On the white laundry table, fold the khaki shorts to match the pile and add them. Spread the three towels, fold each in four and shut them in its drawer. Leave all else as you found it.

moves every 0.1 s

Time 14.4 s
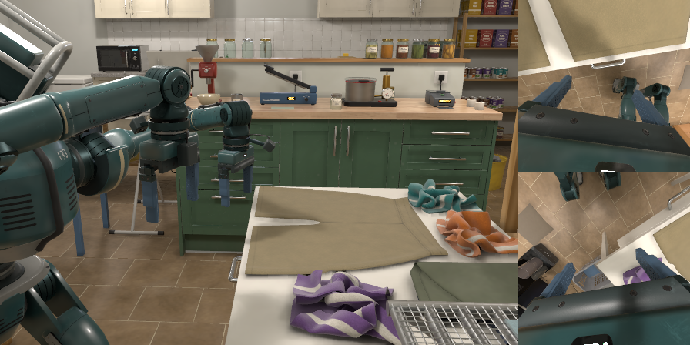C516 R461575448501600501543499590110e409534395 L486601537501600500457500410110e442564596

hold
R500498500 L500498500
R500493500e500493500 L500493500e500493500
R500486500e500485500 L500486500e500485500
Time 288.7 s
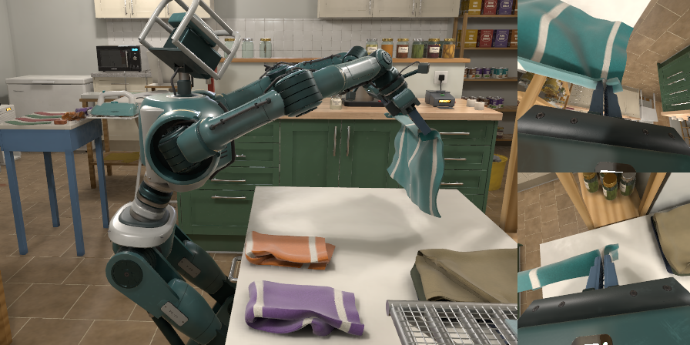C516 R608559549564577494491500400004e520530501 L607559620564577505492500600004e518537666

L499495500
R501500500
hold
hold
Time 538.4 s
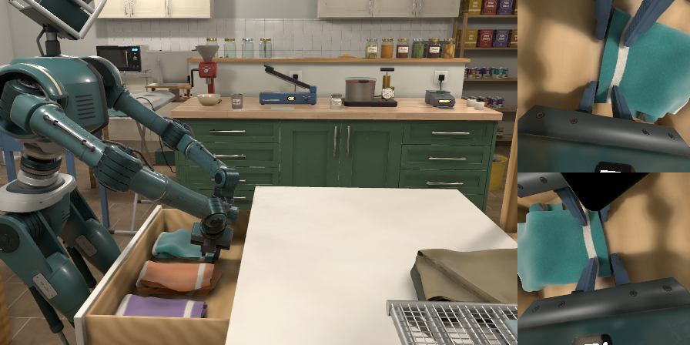C516 R464658569489583554598516494027e422571499 L464659589478597492402479505027e429585649

R495503500499500501496 L494504501500500501496
R494503500
R496503500500499501497 L496503501500500501496
R496503500 L496503500
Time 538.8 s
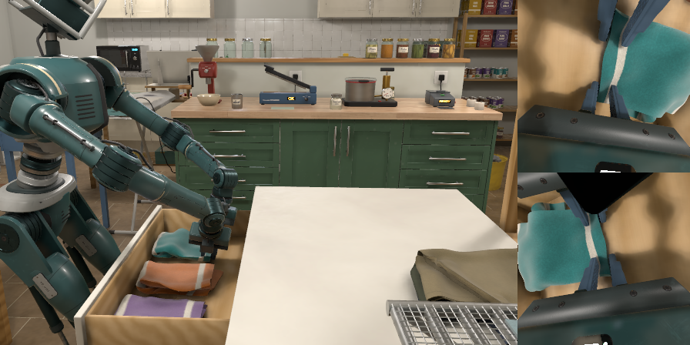C516 R463658569489584554598517494021e422571498 L463659590478597492402479505021e428585650

R496503500499500500494 L497503500501500501493
R497503499499500500500 L497503501
R497503499500500501494 L497503501500500500495
R497503499 L497503501
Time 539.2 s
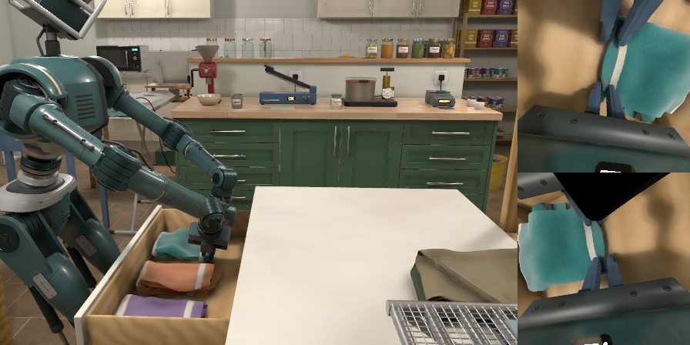C516 R462658569489583554598517495013e422571498 L462659590477597492403478505011e428585650

R496503499499500500495 L497503500500500500497
R496503499 L497503501
L498503501500500501495
R497504499 L497503501
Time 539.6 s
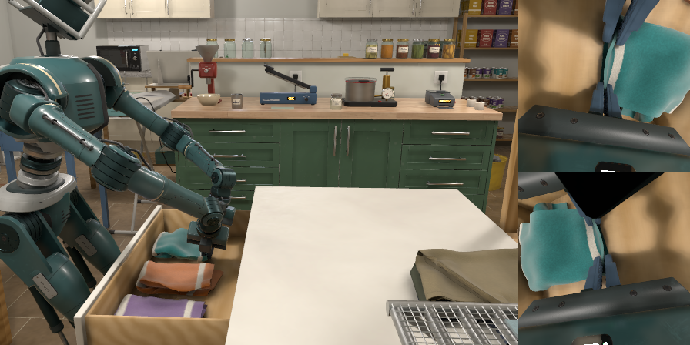C516 R462657569489583554598517494008e422570497 L461658590477597492403478505003e428585650

R496504499
hold
hold
hold
L497501500
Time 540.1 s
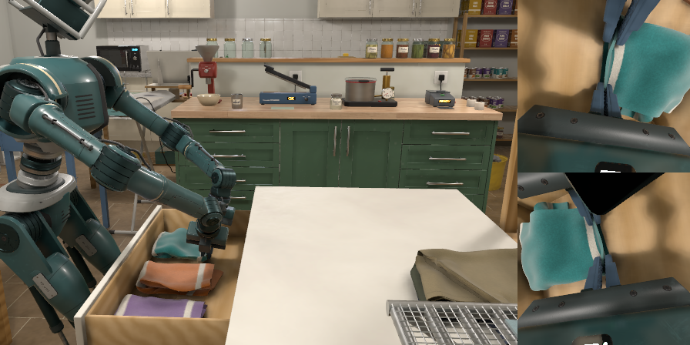C516 R461657569489583554598517494008e422570497 L461658590477597492403478505003e428585651

L495498500
L495497500
L496497500
L494497500500500498500
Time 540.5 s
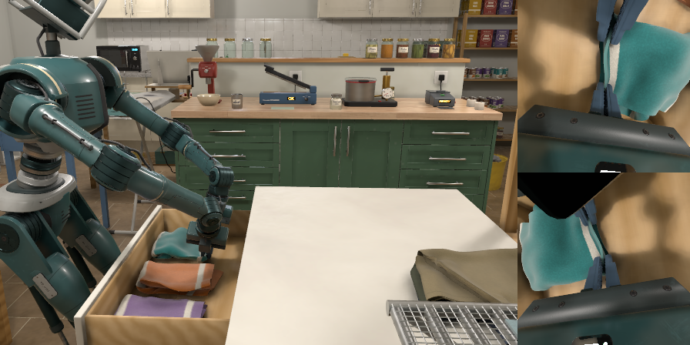C516 R461657569489583554598517494008e422570497 L459657590477597492403477505003e428585652

L492498500500500497500
L491498499500500497500
L492498499500500497510
L496499500500500498508
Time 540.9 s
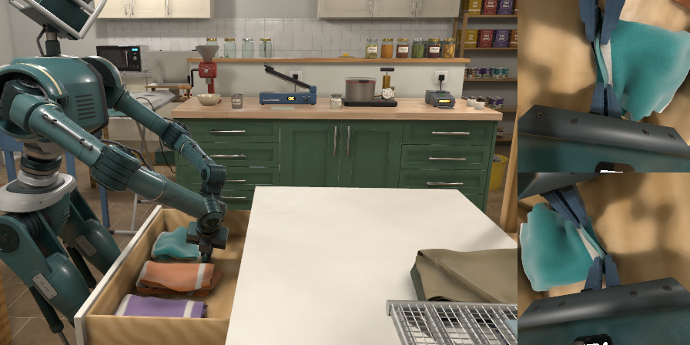C516 R461657569489583554598517494008e422570497 L456656589482598492402482505003e427586656

L502501500500500498513
L504500499500500498500
L504500499500500498517
L504500500
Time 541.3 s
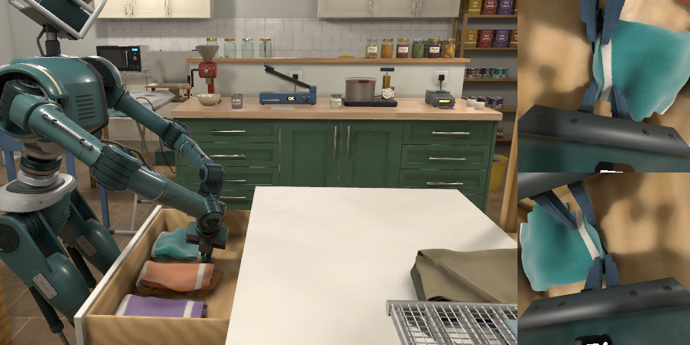C516 R461657569489583554598517494008e422570497 L456656589485599492401486505029e427586656

L504500500500500499513
L505500499500500498500
L504500499500500498512
L504500500500500498500
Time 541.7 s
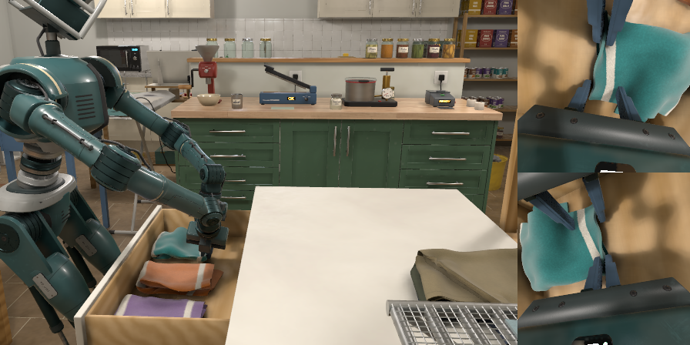C516 R461657569489583554598517494008e422570497 L458656589487599492401488505047e427586656

L504500500
L502500500500500499500
hold
hold
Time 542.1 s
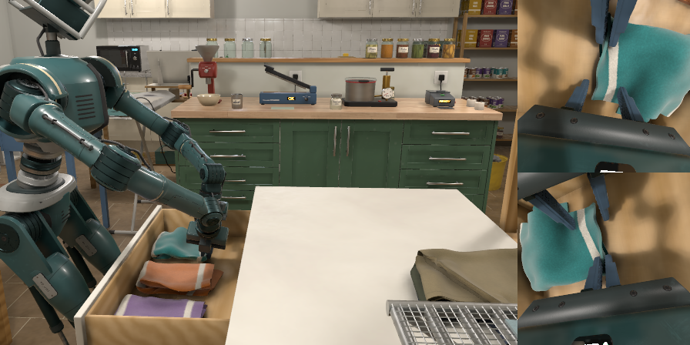C516 R461657569489583554598517494008e422570497 L459656589489599492401490505052e427586656

L500503500
L500505500
L500505500
L501504500
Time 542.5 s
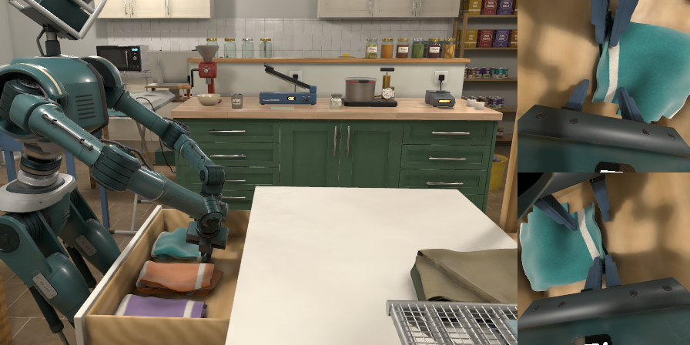C516 R461657569489583554598517494008e422570497 L459657589489599492401490505052e427586656

L501505500
L500505500
L500504500
hold
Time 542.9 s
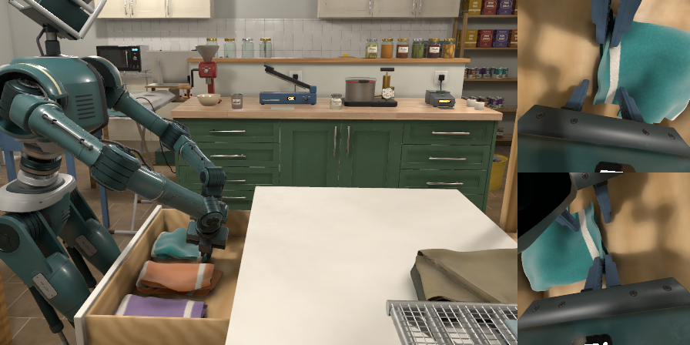C516 R461657569489583554598517494008e422570497 L459658589489599492401489505052e426587655

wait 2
L499502500500500500496
L498502501500500500491
L498503501
L498503501500500500496
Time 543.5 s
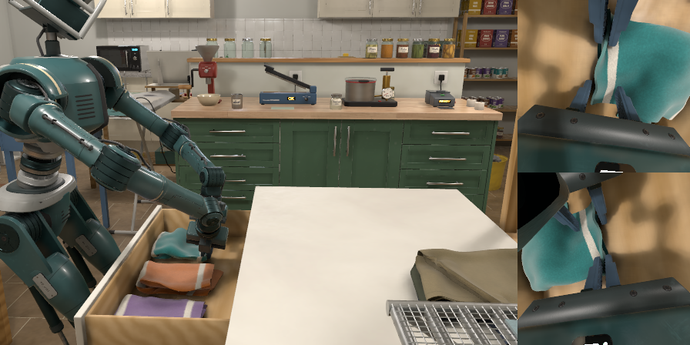C516 R461657569489583554598517494008e422570497 L458658589488599492401489506043e426587656

L498503501500500501500
L498503501500500501495
L497503501
L497503501500500501496
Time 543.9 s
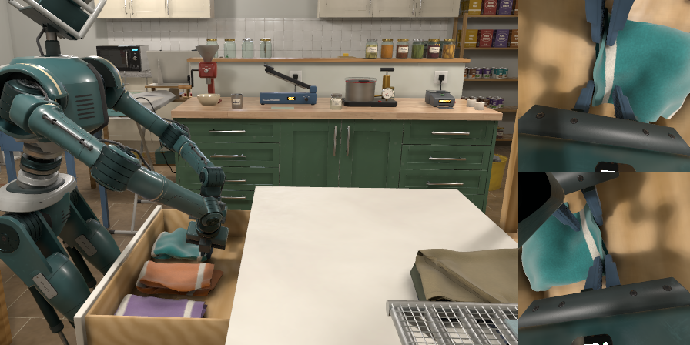C516 R461657569489583554598517494008e422570497 L458658589487599492401488506035e426587656

L497503501
L498503501500500501496
L497503501501500502500
L498503501501500502496
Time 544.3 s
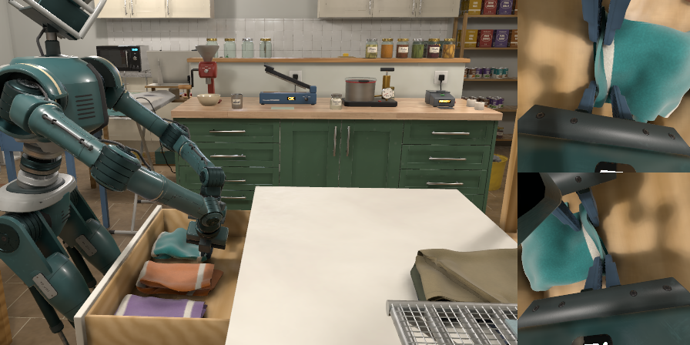C516 R461657569489583554598517494008e422570497 L457658589485598492401485506027e426587655

L497504501500500502500
L498503501500500502496
L497503501501500502500
L498504501501500502494
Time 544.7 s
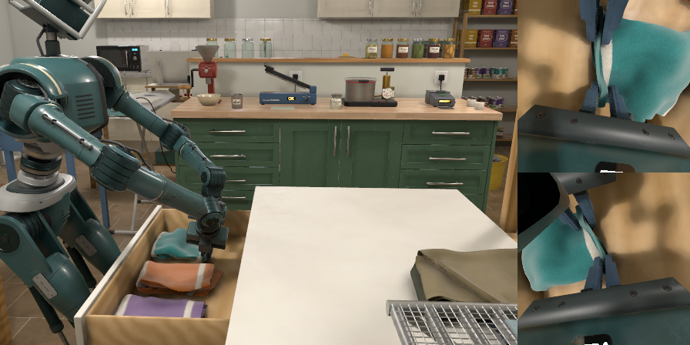C516 R461657569489583554598517494008e422570497 L456658589482598492402482506021e426587655

L497503501
L498503501500500501493
L498504501
L498504501500500500493
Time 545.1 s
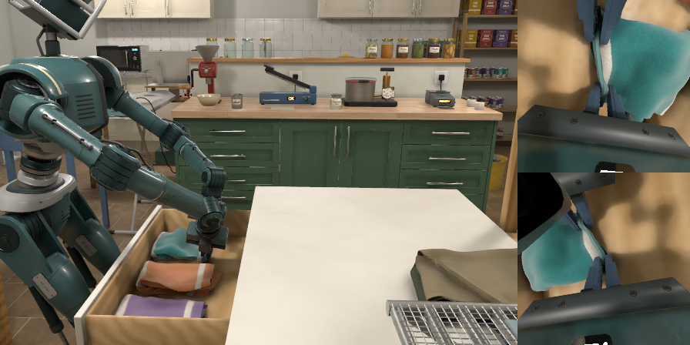C516 R461657569489583554598517494008e422570497 L455658589480598492402481506013e426587655

L497503501e502498501
L497504501501500501495e501498500
L497504501501500502495
L497504502
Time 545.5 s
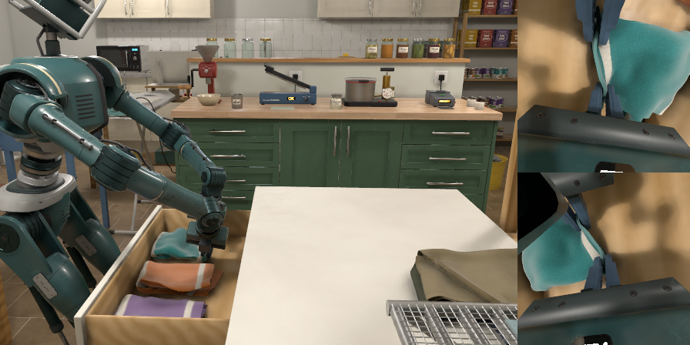C516 R461657569489583554598517494008e422570497 L455658589480598492402480506008e427586655

L497504502
hold
hold
R498500499 L498501502500500499500
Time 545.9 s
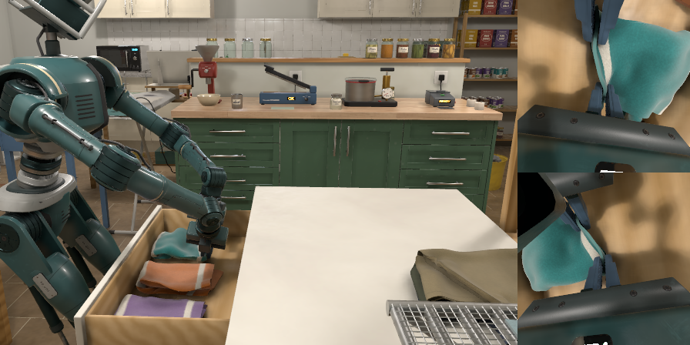C516 R461657569489583554598517494008e422570497 L455658589480598492402480506008e427586655

R497497499499499499500 L498498502500500498500
R497494499 L498495502501500498500
R497491499500500499500e502489494 L498493501501500497500
R497489499500500498500e502486493 L498491501500500497500
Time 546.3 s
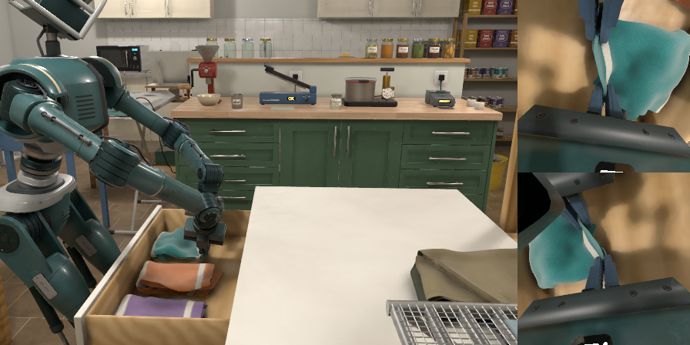C516 R460654569490584554599516495005e422567495 L454655589483598492401484505007e427586657

R496487500e500488492 L499488501499500497500
R495485500499500498500 L498486501499500497500
R494483500499500498500 L497486500499500498500
R492481500499500497500 L496483501499500498500
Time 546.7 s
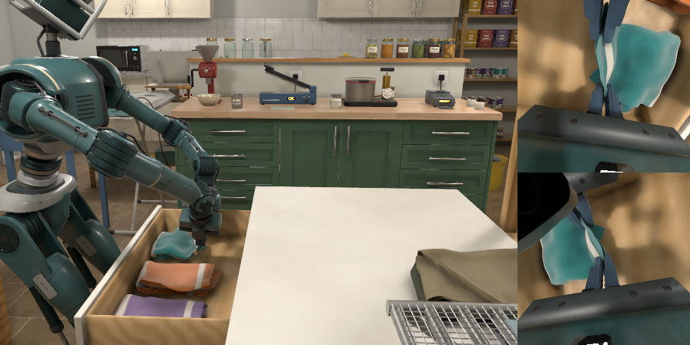C516 R458648569492584553599512495005e422561491 L453650589488599491401488505007e427584661

R491479500499500497500 L495481501499500497500
R490477501499500498500 L494480501499500497500
R491476501500500498500 L494479501499500498500
R491477501500500497500 L495479500499500498500
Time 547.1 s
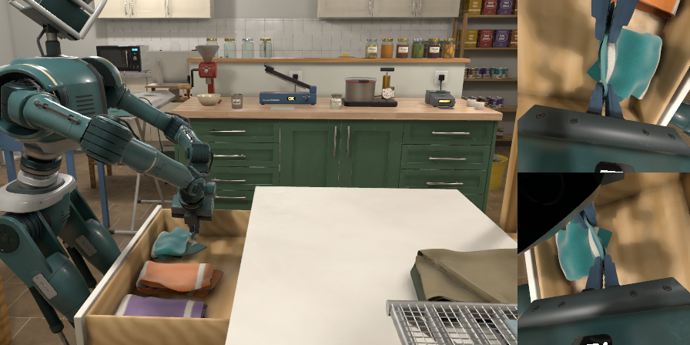C516 R453636570497585552600507494005e421553486 L450639590492599489400493505007e427582666

R492477500499500497500 L496479500499500497500
R494477501499500498500 L497479500499500497500
R495478501500499498500 L498480501499500498500
R495478501500499497500 L498480501500500498500
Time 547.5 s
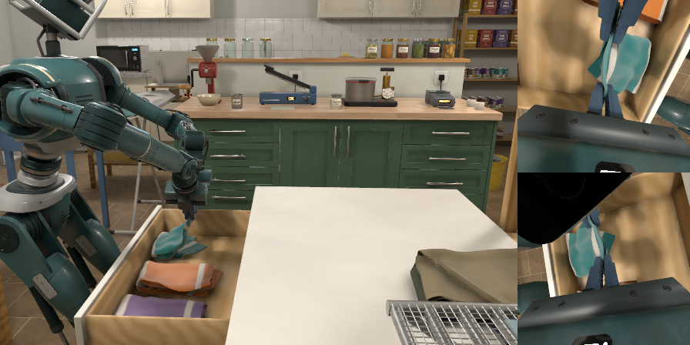C516 R450627570500586552600504494005e420545483 L449631590496599488400497505007e428579668

R495478500500500497500e497482495 L498479501500500498500
R496478500500500498500 L499478500500500497500
R497478501500500498500 L499478500500500497500
R497478501499500498500 L499479500500500497500
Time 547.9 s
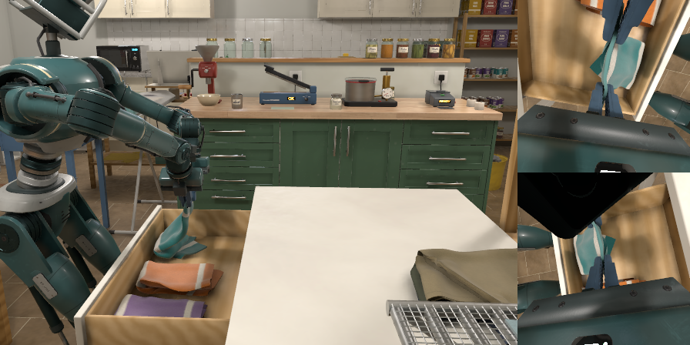C516 R448616570504586551600499494005e418538481 L448620590501599488400502505007e430576669

R497478501499500497500 L500478501
R498478501500500497500 L500478501500500498500
R499478500500500498500 L500478501500500497500
R501478500500500498500 L501478500
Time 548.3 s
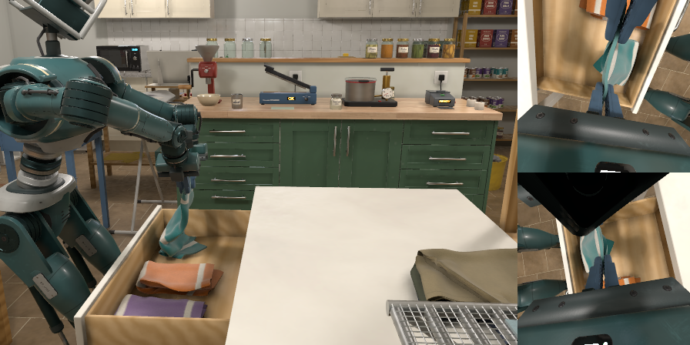C516 R448606570507586551600495494005e416533479 L448610591505599488400505505007e432572670

R502478501 L502479500500500499500e506487500
R503478501 L503479500500500499500
R503478501500500499500 L503478501500500499500
R504479500 L504478500
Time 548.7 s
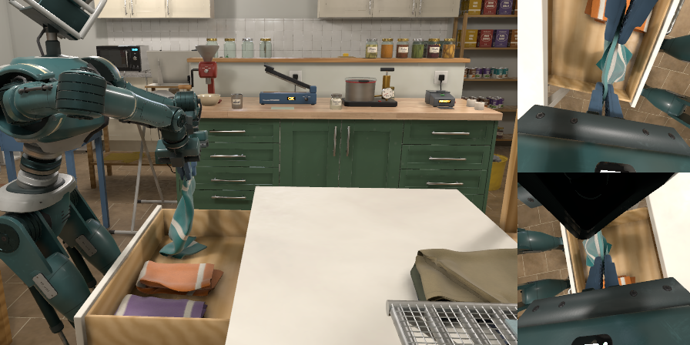C516 R449596571509586551600493494005e414528478 L450601591506599487400506505007e434567669

R505479500 L505478500500500498500
R506479500500500499500e498489501 L506479500
R506479500 L506479500e506482499
R507480500500500499500 L507480500500500499500e506478502
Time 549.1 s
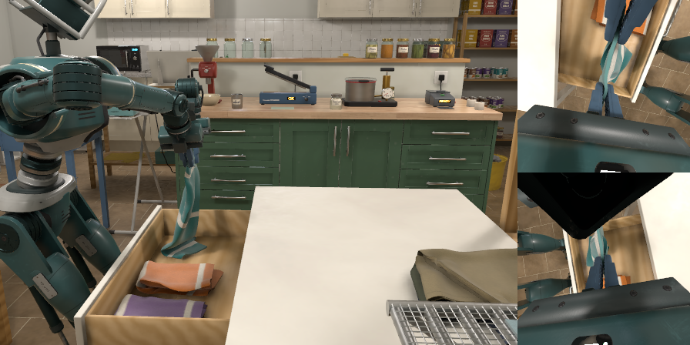C516 R451588571510586551600492494005e413524477 L452592591507599487400508505007e436561668

R507481500 L507481500e505481500
R507481501 L507481500500500499500e504485499
R507482500500500499500 L508481500e504481499
R509482500 L509482500e503480502
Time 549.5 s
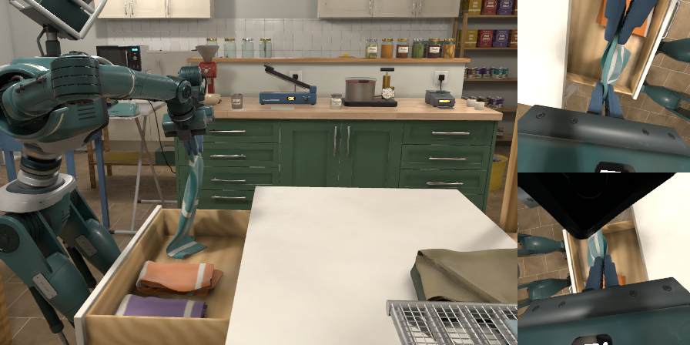C516 R455578571511585551599491494005e413521478 L455583591508599487401509505007e439552668

R510483500 L509483500500500499500e503482499
R511484500 L511484500
R511484500 L512484499500500499500
R512484500500500499500 L512484499
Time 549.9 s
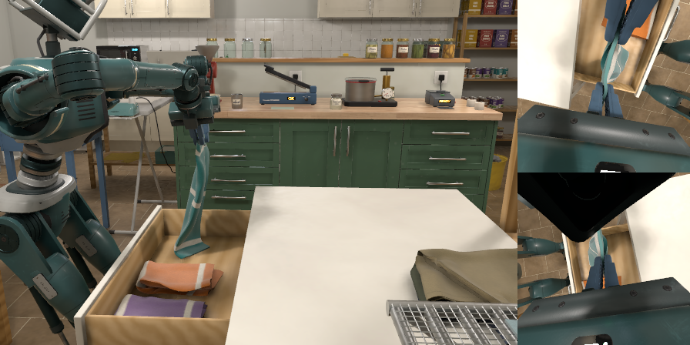C516 R459571571511585551599491494005e413519479 L460575591509599487401510505007e440546667

R513485500 L513484500
R514485500 L514484500500500499500
R514486500 L513486500e501487498
R508492500 L508492500e500489501
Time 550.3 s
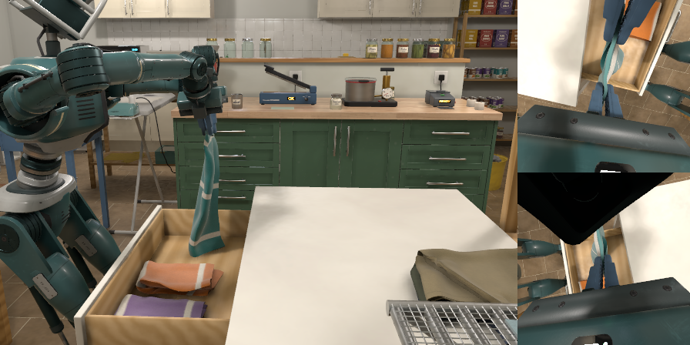C516 R465565571511585551599490494005e415518482 L465569591509599487401510505007e440541665

hold
hold
hold
hold
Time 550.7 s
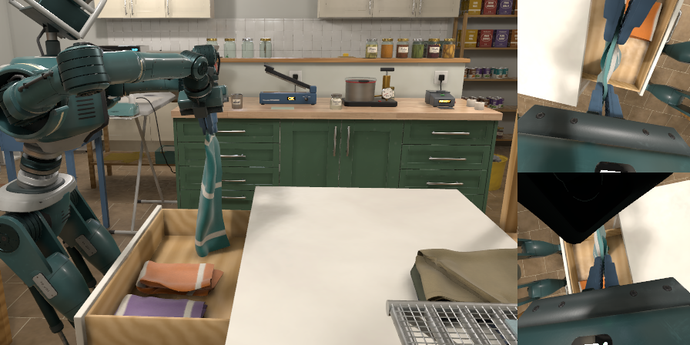C516 R465564571511585551599490494005e415517482 L466569591510599487401510505007e440540665

hold
hold
hold
hold
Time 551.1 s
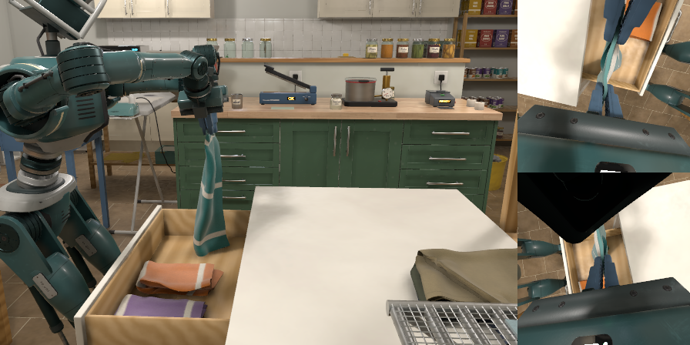C516 R465564571512585551599490494005e415517482 L466569591510599487401510505007e440540665

hold
hold
hold
hold
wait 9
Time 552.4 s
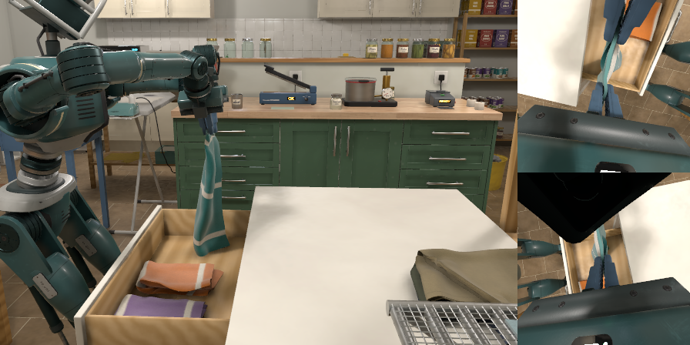C516 R465564571512585551599490494005e415517482 L466569591510599487401510505007e440540665

R502496500500500499500 L502496500500500499500
R503493501499500498500 L504493500500500498500
R503492501499500498500 L504491500499500498500
R504491501500500498500 L503491501499500498500
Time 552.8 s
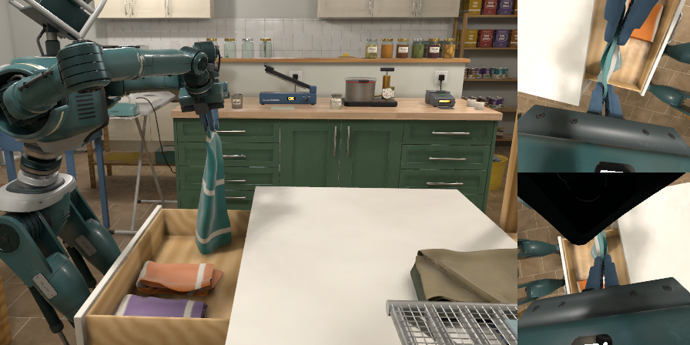C516 R466562571514585550599488494005e415516483 L467566591512598487401512505007e440539665

R504491501500500498500 L503491501500500498500
R503492501500500498500 L504492501500500497500
R504492501500500498500 L504492501
R504491501500500498500 L503492501500500498500
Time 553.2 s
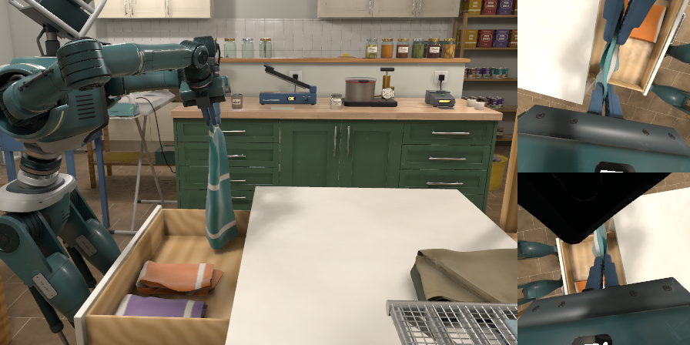C516 R468558571516585550599485494005e415515483 L469562591515598487401515505007e440537665

R503492501500500498500 L503492500500500498500e499490501
R503493500e499495502 L503492500500500498500e499489501
R502495500500500499500 L502494501e499493502
hold
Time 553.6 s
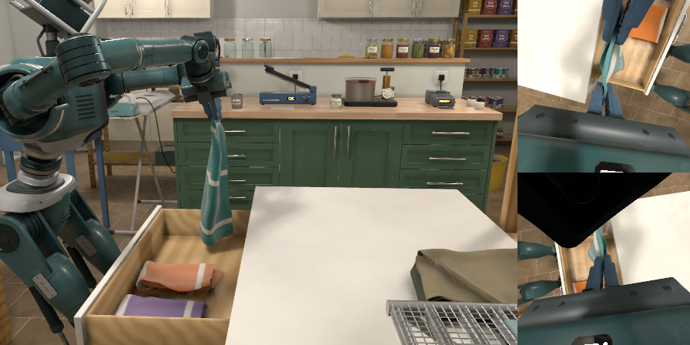C516 R469555572518584550598483495005e415513484 L470560591517598487402517505007e440533666

hold
hold
hold
hold
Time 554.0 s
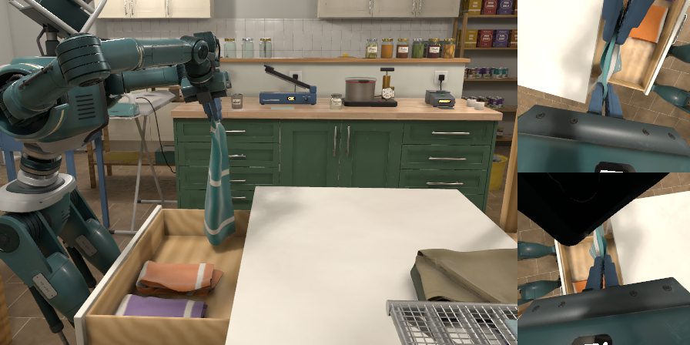C516 R469555572518584550598483494005e415513484 L470560591517598487402517505007e440533666

hold
hold
hold
hold
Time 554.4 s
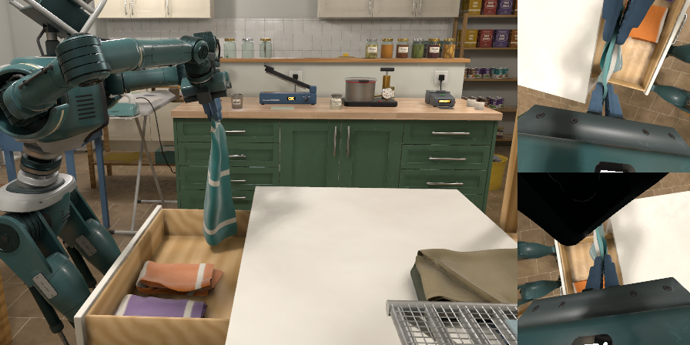C516 R469555572518584550598483494005e415513484 L470560591517598487402517505007e440533666

hold
hold
hold
hold
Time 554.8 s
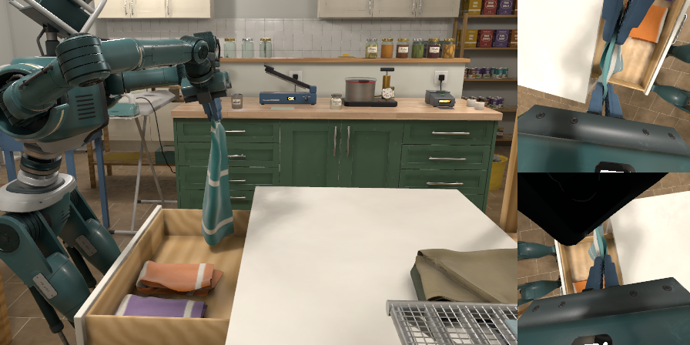C516 R469555572518584550598483494005e415513484 L470560591517598487402517505007e440533666

hold
hold
hold
hold
hold
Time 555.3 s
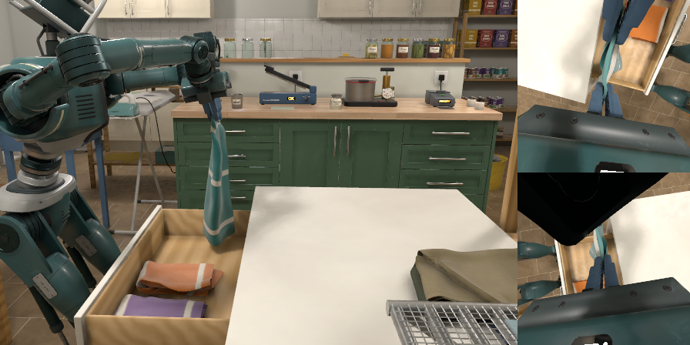C516 R469555572518584550598483494005e415513484 L470560591517598487402517505007e440533666

R503500499500497500500 L501500499500497499500
R505500499500493500500 L502500497500494499500
R506501499500492500500 L502501497500493500500
R506500499500493500500 L501501498500492500500
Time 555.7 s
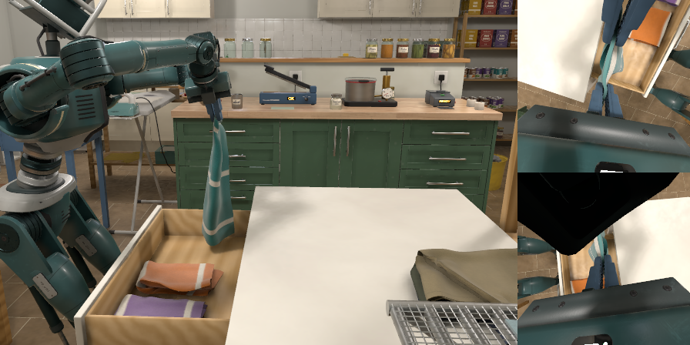C516 R471555571514584552598483502005e416515485 L470560590518598488402518498007e440533664

R506500499500493500500 L501500498500492500500
R506501499500493500500 L501500497500493500500
R506501499500493500500 L502501497500493500500
R506501499500493500500 L502500498500492500500
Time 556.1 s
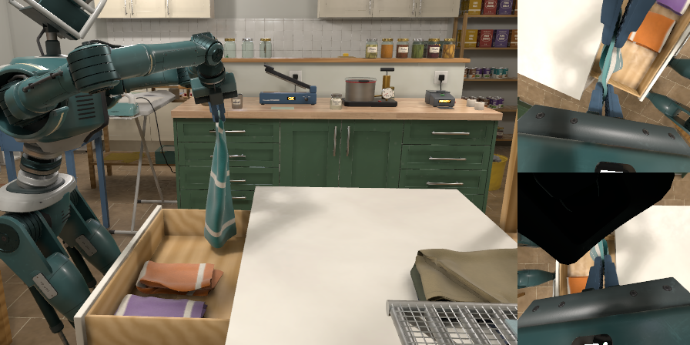C516 R474556571508585553598483513005e419517487 L471560589519598490402517487007e441533663

R506500499500493500500 L501500498500492500500
R506501499500493500500 L501501498500493500500
R506501499500493500500 L501501497500493500500
R506500499500492500500 L501500497500492500500
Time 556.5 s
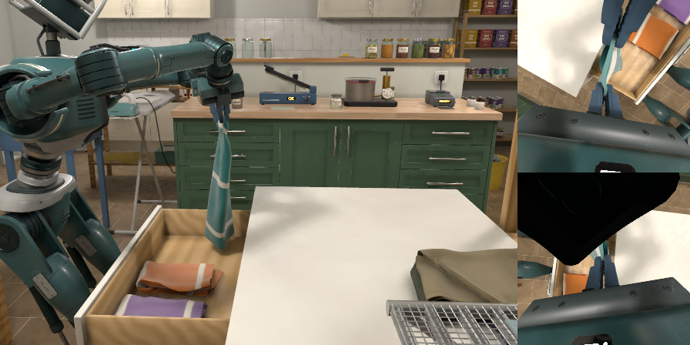C516 R476556570503585553596483522005e422519489 L471561589520598492404517478007e441532661

R505500498500492500500 L501500498500492500500e500495497
R505501498500493500500 L502500498500493500500
R506501499500493500500 L502500497500493500500e499492499
R506500499500493500495 L501501497500492500500
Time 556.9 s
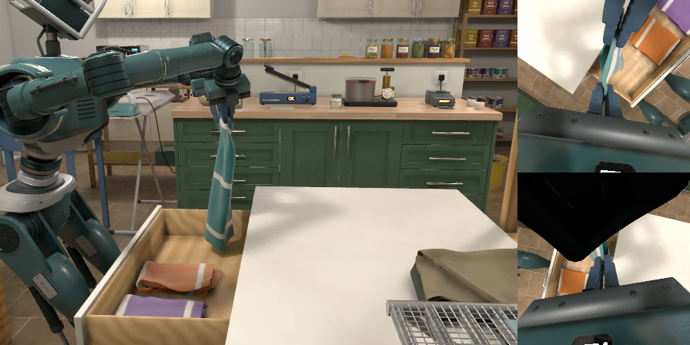C516 R479556569496585553592483534005e424521493 L472561587520598495408517466007e441530659

R506500499500493500500 L501500498500492499500
R506501498500493500500 L501500498500493499500
R506501498500493500500 L501500497500493500500e500496496
R506501498500493500500 L501501498500493500500
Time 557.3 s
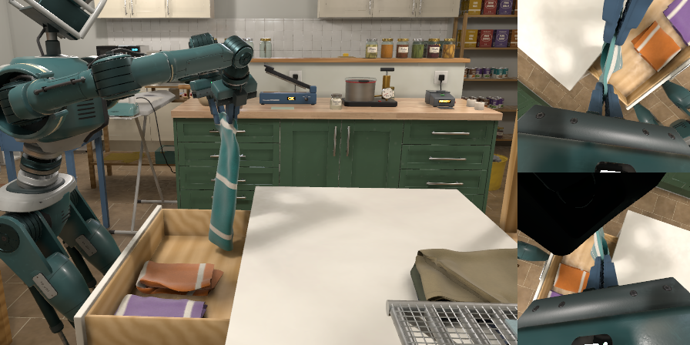C516 R481556569490584553588483544003e427522497 L472561586521598497412518456007e441528657

R504500499 L501500499499496500500
hold
L500500500500499500500
hold
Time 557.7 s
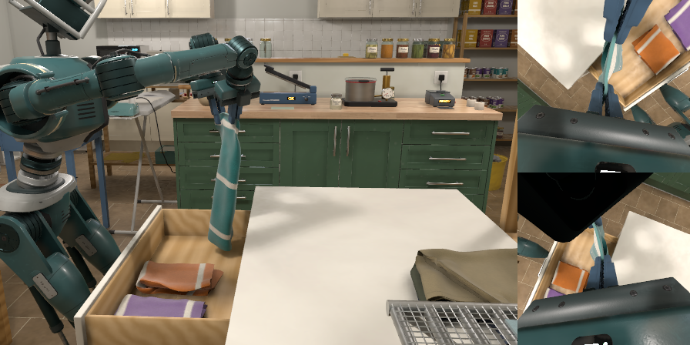C516 R482556568488584552587483547003e428522498 L473561586521598497414518452007e441528657

hold
hold
hold
hold
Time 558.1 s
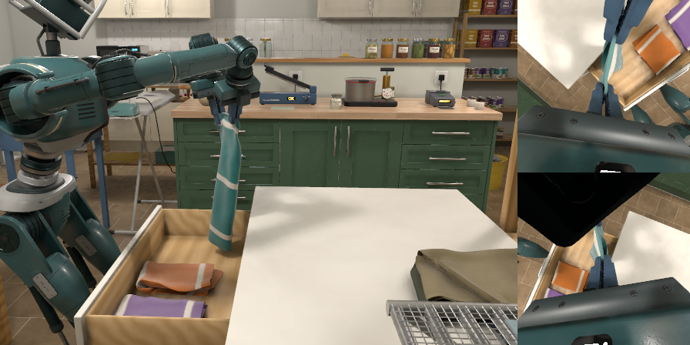C516 R482556568488584552587483547003e428522498 L473561586521598498414518452007e441528657

hold
hold
hold
hold
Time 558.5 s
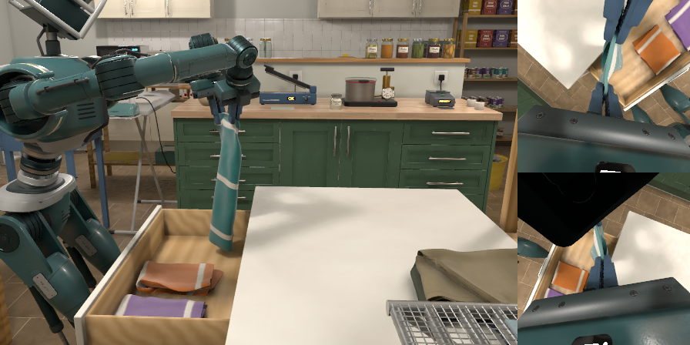C516 R482556568488584552587483547003e428522498 L473561586521598498414518452007e441528657

hold
hold
hold
hold
R497503501500499500500 L497502500
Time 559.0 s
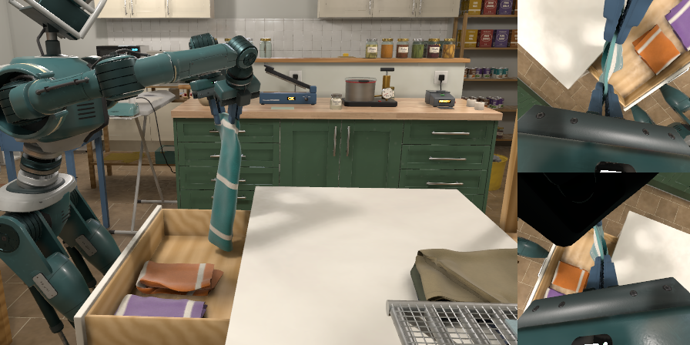C516 R482557568488584552587483547003e428522498 L472561586521598498414518452007e441528657

R495505501 L494504501500499500500
R494505501500498500500 L493505501
R494505501 L493505501500498500500
R493505501 L492506501
